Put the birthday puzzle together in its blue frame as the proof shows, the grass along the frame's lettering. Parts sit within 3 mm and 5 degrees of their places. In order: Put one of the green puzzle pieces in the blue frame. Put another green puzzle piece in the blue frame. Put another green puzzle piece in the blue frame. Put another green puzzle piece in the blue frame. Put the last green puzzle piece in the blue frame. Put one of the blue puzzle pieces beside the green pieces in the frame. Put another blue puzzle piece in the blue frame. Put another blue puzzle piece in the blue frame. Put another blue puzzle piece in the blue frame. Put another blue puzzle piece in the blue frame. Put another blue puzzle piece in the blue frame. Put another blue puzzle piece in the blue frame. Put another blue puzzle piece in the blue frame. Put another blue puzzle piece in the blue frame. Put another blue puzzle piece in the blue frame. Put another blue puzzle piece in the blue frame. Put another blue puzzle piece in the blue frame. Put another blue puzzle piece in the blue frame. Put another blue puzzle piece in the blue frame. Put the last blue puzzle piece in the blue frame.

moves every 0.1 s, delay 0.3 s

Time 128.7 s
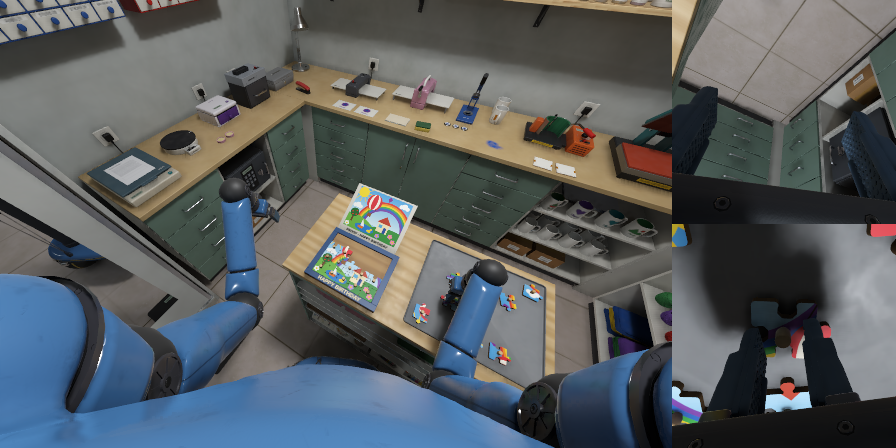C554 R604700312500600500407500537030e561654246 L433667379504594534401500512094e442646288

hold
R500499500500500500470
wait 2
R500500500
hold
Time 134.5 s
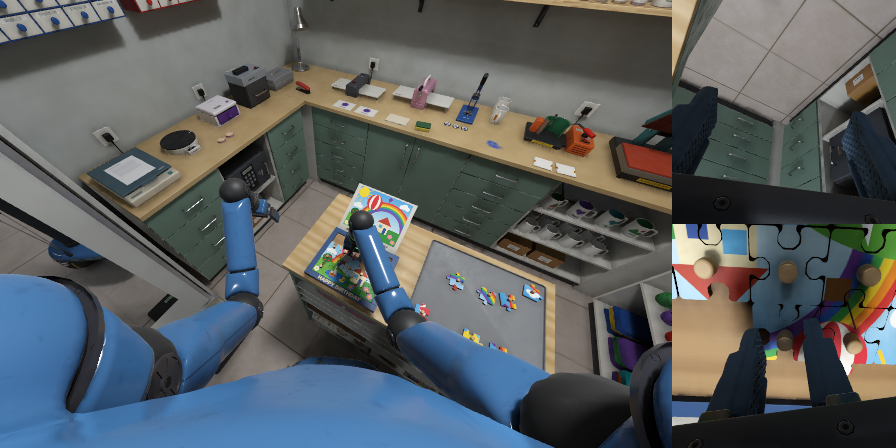C554 R521697353500600500405500530030e544645277 L433667379504594534401500512094e442646288

R555496487
R560499486
R561500486
R561500486
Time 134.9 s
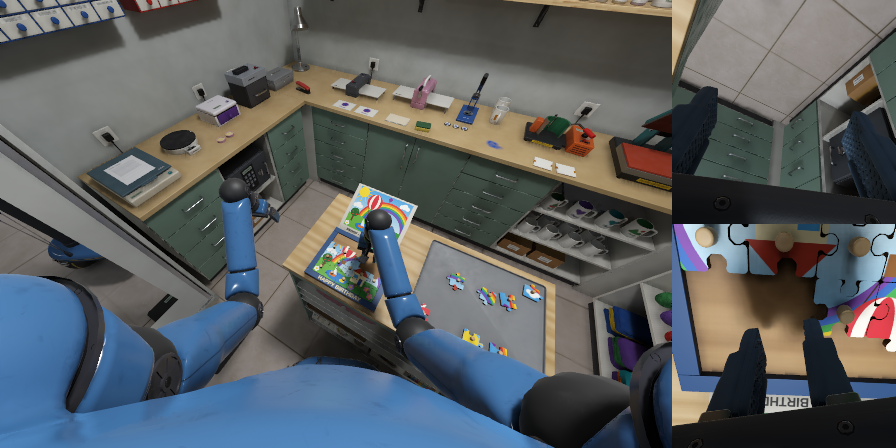C554 R536693350500600500404500529030e549648273 L434667379504594534401500512094e443646288

R561500486500499499500
R562501486
R562500486
R562500486
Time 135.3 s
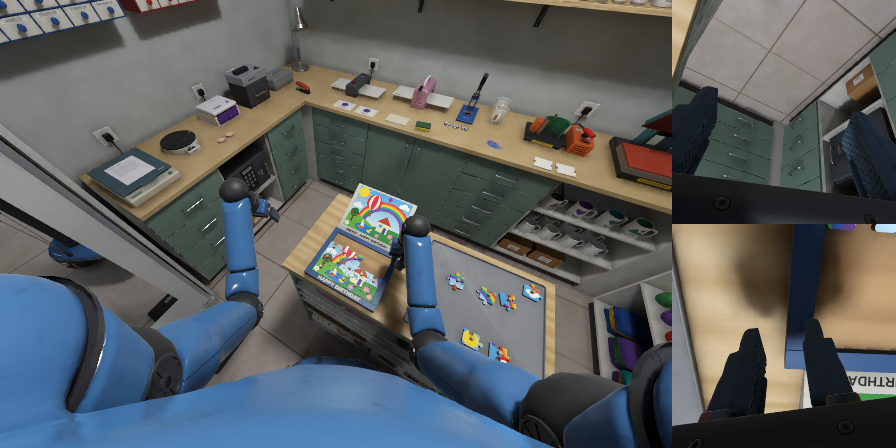C554 R562693344500600500404499529030e557651266 L433667379504594534401500512094e442646288

R561502486499499500500
R561503486
R557505487
R549507489
